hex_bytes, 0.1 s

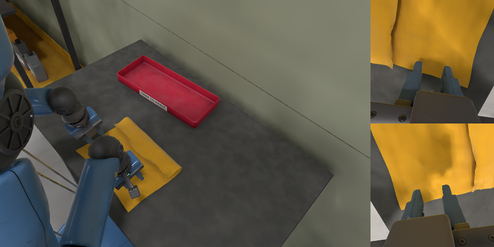R -123 759 378, 17 97 16, 71 -23 67, 32. L -266 759 533, 17 97 15, -71 23 -66, 32. Base. Camera 821, 3 78 62, 100 -4 0

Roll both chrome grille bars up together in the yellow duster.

7FF75B7F08B5809801A908008AA7F774A7F8802A91800800800
